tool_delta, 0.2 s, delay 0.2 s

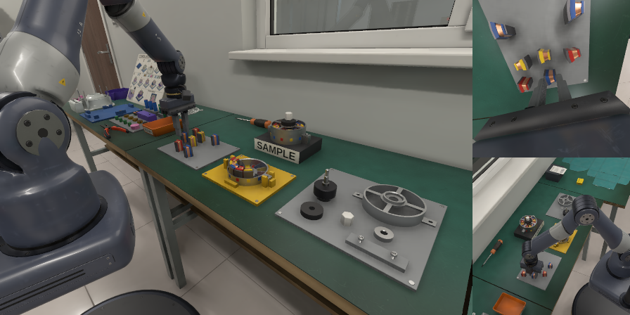R -204 291 797, 0 100 0, -63 0 -78, 23. Base. Camera 343, -2 45 89, 100 6 0

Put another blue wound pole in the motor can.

R516502454500500510477
